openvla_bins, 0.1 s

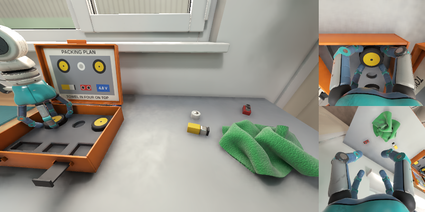R 335 -269 176, 0 84 54, -98 -12 18, 59, tips 0 -36 123, 36 0 123, 0 36 123, -36 0 123. L -340 43 344, 1 84 55, -66 -41 63, 56, tips 0 34 123, 35 0 123, 0 -35 123, -34 0 123. Base. Head 12 33. Camera 259, 0 -84 -55

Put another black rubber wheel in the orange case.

128 128 128 128 128 128 121 128 128 128 128 128 128 128 128 128 128 128 128 127 123 124 128 128 128 120 128 128 128 128 128 128 128 128 128 128 128 128 128 128 128 128 128
